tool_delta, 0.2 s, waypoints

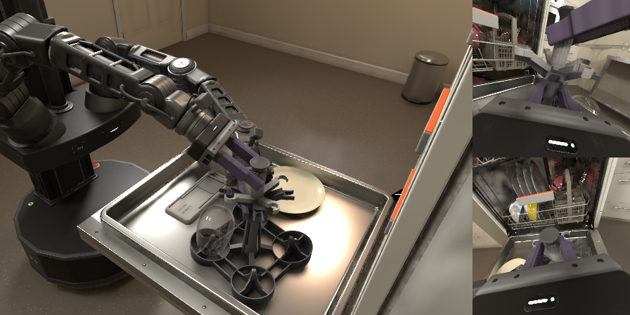R 67 452 538, 81 48 -34, -39 1 -92, 36. L 63 550 532, 9 10 -99, -100 0 -9, 30. Camera 688, 2 60 80, 100 -4 0

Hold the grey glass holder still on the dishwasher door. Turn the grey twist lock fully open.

R499501500499500500485 L500500500500499500480
